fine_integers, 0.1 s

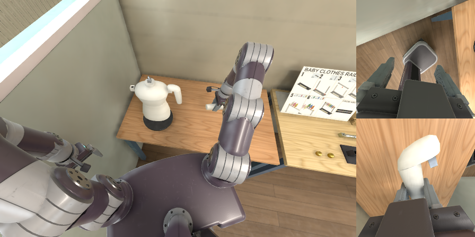R 432 -373 172, 4 17 -98, -97 26 0, 35. L 232 312 295, 0 0 -100, 56 -83 0, 94. Base. Camera 2 -16 908, 48 -13 -87, -27 -96 0
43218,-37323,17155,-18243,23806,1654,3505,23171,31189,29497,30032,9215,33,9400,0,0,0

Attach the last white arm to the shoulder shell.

43258,-37337,17150,-18247,23813,1683,2606,23208,31183,29492,30038,9221,23,9400,-1862,1314,-1
